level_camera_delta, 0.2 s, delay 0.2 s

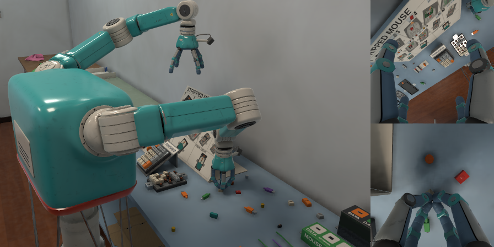R 140 677 1103, 1 100 0, -3 0 -100, 5, tips 0 -9 123, 9 0 123, 0 9 123, -9 0 123. L 9 297 1336, 0 100 0, 57 0 -82, 126, tips 0 73 123, 73 0 123, 0 -73 123, -73 0 123. Base. Camera 702, 0 37 93, 100 -1 0

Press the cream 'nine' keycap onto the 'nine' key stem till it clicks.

R500495500500500500501t500498500i502500500m500502500r498500500 L500500500 B500500500
